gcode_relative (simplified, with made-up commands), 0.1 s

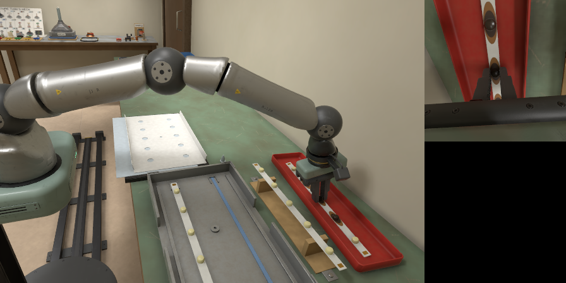R 759 -272 5, 24 -1 -97, -96 10 -24, 13. Base. Camera 278 -699 461, 32 82 -48, 94 -33 6

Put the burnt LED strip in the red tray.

G91 G1 X-0.1 Y0.1 Z-0.3 A0.0 B0.0 C0.0 S24.4
